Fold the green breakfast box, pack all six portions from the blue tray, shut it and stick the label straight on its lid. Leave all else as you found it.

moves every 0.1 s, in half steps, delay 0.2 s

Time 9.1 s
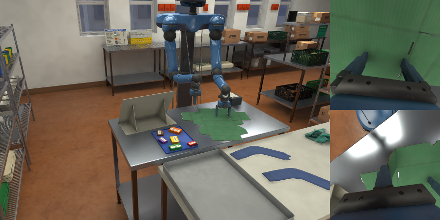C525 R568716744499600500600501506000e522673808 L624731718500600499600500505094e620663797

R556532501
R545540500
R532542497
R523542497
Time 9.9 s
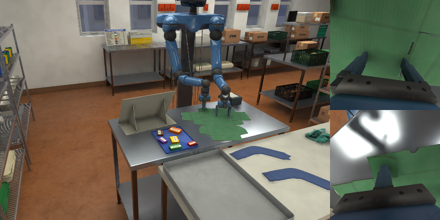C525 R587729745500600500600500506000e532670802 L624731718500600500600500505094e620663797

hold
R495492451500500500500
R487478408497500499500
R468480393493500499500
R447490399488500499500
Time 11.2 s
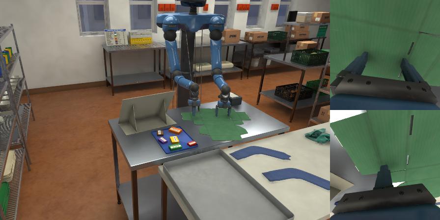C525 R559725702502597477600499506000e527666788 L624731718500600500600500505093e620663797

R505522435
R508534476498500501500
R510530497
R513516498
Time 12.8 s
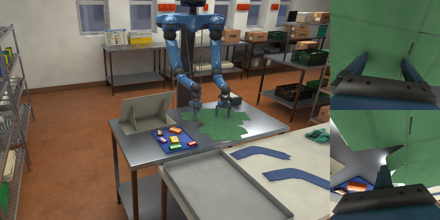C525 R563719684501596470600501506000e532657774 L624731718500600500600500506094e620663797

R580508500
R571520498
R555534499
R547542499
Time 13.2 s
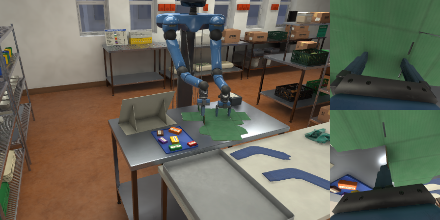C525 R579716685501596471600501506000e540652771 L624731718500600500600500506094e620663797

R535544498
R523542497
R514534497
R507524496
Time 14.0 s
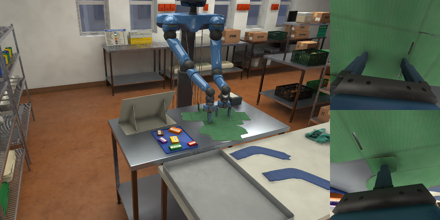C525 R591728685501596470600500506000e551637762 L624731718500600500600500506094e620663797

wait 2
R497500517507500501540
R495494538513500500540
R493492548515500499540
R493490548514496502540
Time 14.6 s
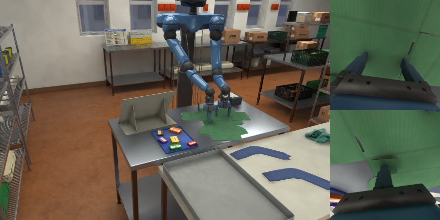C525 R590728688501596474600500506000e550640764 L624731718500600500600500506094e620663797

R495488552519468506540
R498486555522432509540
R501486547522412509540
R503488537519406511500
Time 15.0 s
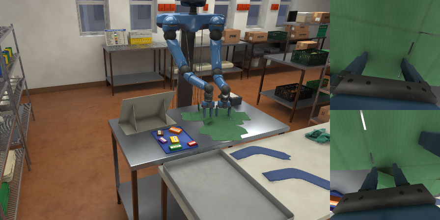C525 R588725700502599486597501523051e545651773 L624731718500600500600500506094e620663797

R505494522513402509500
R505500515509402504500
R504508512504404503500
R504514509501404502500
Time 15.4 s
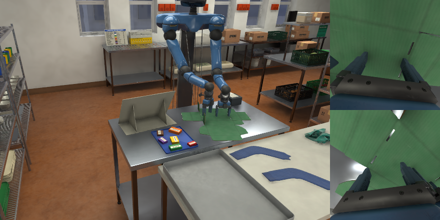C525 R589722708500600499557501582084e545652774 L624731718500600500600500506094e620663797

R504528504501428502500
R503540501502458499500
R502540499502480499500
R501532497
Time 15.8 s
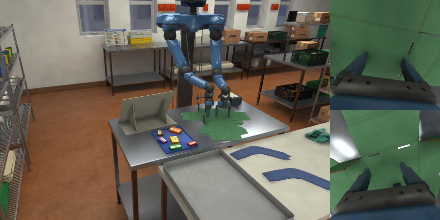C525 R589727711500600500499500600084e545652775 L624731718500600500600500506094e620663797

R501526497
R502524495
R500526496
R500526496
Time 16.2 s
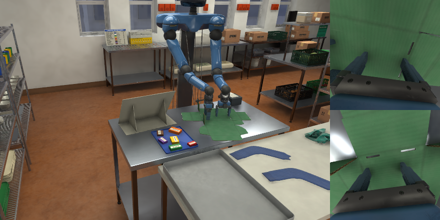C525 R589731711500600500494500600084e546651773 L624731718500600499600500506094e620663797

hold
hold
L503486496500500500460
L513456487498500501460
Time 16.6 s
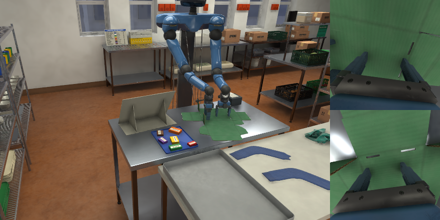C525 R589731711500600500494500600084e546650773 L624731718500600499600500506094e620663797

L543458465491500500460
L573482454487500500500
L588496451486500498460
L589500451484500499460
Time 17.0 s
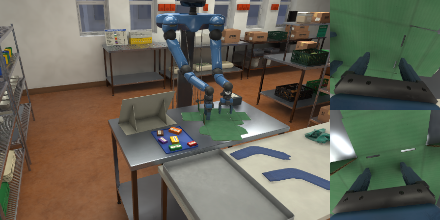C525 R589731711500600500494500600084e546650773 L630724715500600494600500505076e621663797

L588500451484500499460
L588500451484500499460
L588500451484500499460
L584502449484500499460
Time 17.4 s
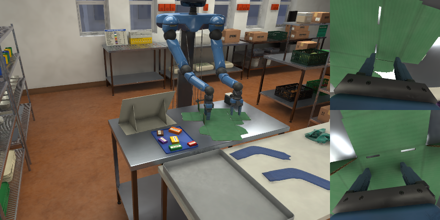C525 R590731711500600500494500600084e546650773 L649723705501598482600500505048e629660793

L559512443488500499500
L535524440493500499500
L517532449
L503538471
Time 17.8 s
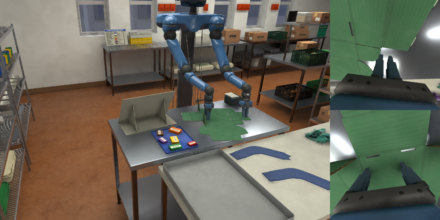C525 R590731711500600500494500600084e546650773 L664724695501596472600501505013e637652785

L494538487
L492528493
L487516493
L479510495500500500500
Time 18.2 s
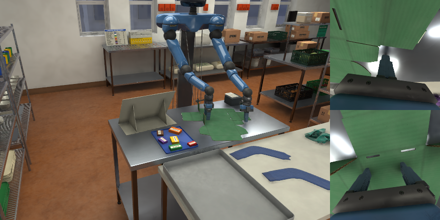C525 R590731711500600500494500600084e546650773 L665730690501596471600500505000e641641775

L479506495
L487506493
L490500494
L488482495
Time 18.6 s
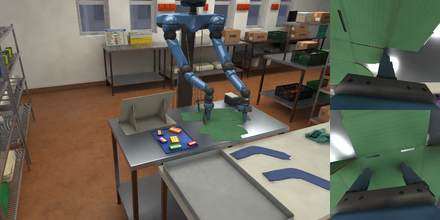C525 R590731711500600500494500600084e546650773 L662731690502595470600499505000e639643776

L484466495
L475458495
L466460495
L456466493
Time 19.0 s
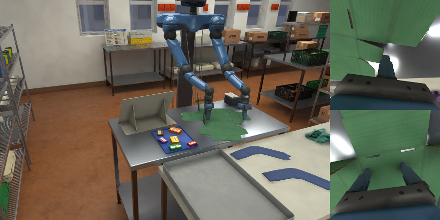C525 R590731711500600500494500600084e546650773 L661724690503595470600499505000e637647779

L443476493
L427488492
L419506491
L427516488
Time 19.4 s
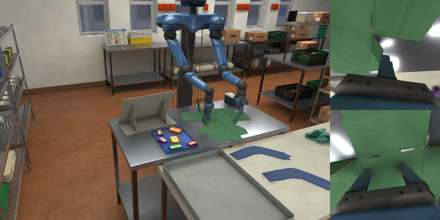C525 R590731711500600500494500600084e547650772 L650715690502596470600499505000e632651783

L439530490
L452542493
L462548492
L474548493
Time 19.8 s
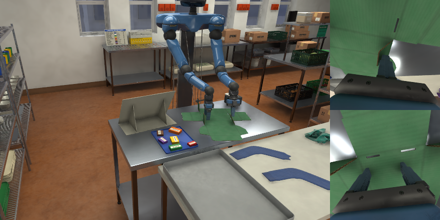C525 R590731711500600500494500600084e546650773 L635718689502596471600500505000e625653784

L483542493
L492532493
L497520495
L500512496
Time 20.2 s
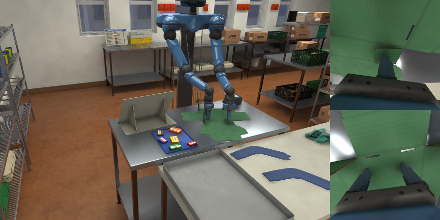C525 R590731711500600500494500600084e546650773 L629727688502596471600500505000e622652782

hold
hold
L508496543513500500500
L516486590525500501500
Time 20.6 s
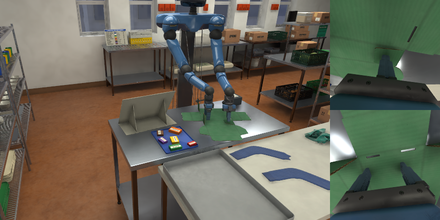C525 R590731711500600500494500600084e546650773 L629728688502596470600500505000e622652782

L537488600525500501500
L557496590521500501500
L570504581517500503500
L578506575514500502500
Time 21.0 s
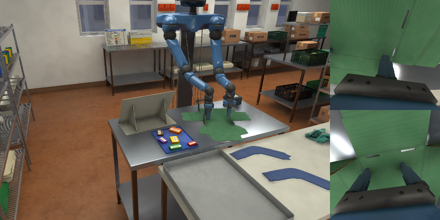C525 R590731711500600500494500600084e547650773 L634725707501599484600499505000e623660792

L582506573512500501500
L583506575511500499500
L579506577511500499500
L571506579512500501500
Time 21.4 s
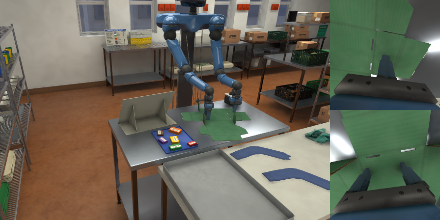C525 R590731711500600500494500600084e546650773 L651725725500600493600500505000e628666803

L545510589509500500500
L516514590
L501526555
L496536513
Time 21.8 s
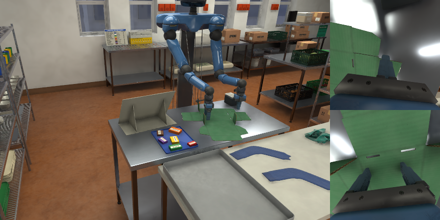C525 R590731711500600500494500600084e546650773 L662726745500600499600500505000e630670815

L493532495
L492520493
L486510494
L479506493
